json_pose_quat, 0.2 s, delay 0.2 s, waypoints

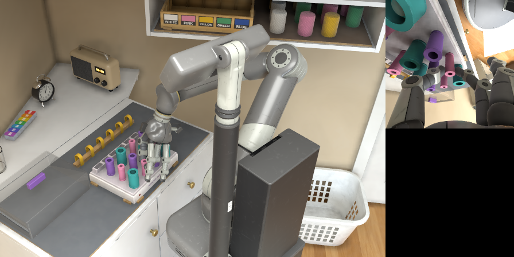R 449 21 921, 7 41 -91, -97 25 4, 19, tips 0 -22 176, 30 94 177, 0 21 178, -30 95 177. Base. Camera -505 680 1986, 57 -53 -62, -68 -74 1
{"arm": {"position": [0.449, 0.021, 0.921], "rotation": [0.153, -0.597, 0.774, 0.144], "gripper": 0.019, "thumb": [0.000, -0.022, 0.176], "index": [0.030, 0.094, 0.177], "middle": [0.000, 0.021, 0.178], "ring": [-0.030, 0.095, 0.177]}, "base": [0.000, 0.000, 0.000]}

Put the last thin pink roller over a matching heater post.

{"arm": {"position": [0.449, 0.021, 0.920], "rotation": [0.148, -0.595, 0.776, 0.149], "gripper": 0.022, "thumb": [0.000, -0.024, 0.176], "middle": [0.000, 0.023, 0.178]}, "base": [0.001, 0.000, 0.000]}
